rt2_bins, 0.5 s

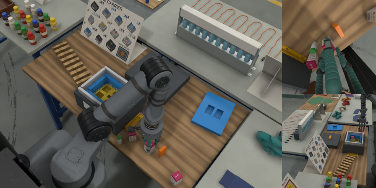R 431 -62 67, 0 0 -100, -2 -100 0, 48. Base. Camera -87 -429 1345, 45 38 -81, 66 -75 2

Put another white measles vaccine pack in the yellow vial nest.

0 128 128 128 128 128 128 174 128 128 128
